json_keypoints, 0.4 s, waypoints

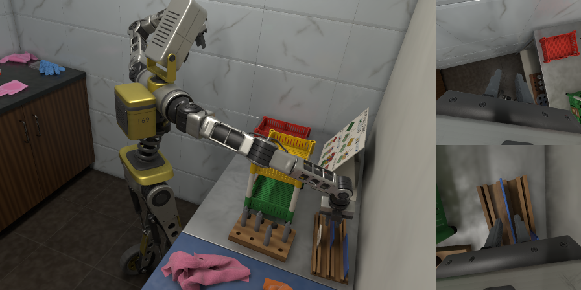R 430 -648 59, 25 11 -96, 66 -74 9, 26. L 406 332 440, 42 7 -91, 18 -98 0, 30. Base. Camera -493 -1188 936, 49 70 -52, 85 -53 9
{"right": {"points": [399.6, -661.3, 174.3, 414.8, -630.6, 57.0, 445.1, -664.5, 60.9]}, "left": {"points": [356.6, 323.0, 548.4, 410.9, 307.2, 439.7, 402.1, 356.1, 439.5]}, "base": [0.0, 0.0, 0.000]}

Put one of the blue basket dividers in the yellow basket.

{"right": {"points": [400.8, -661.7, 162.3, 416.1, -631.1, 45.0, 446.5, -665.0, 49.0]}, "left": {"points": [356.5, 323.1, 548.4, 410.7, 307.3, 439.7, 401.9, 356.2, 439.5]}}
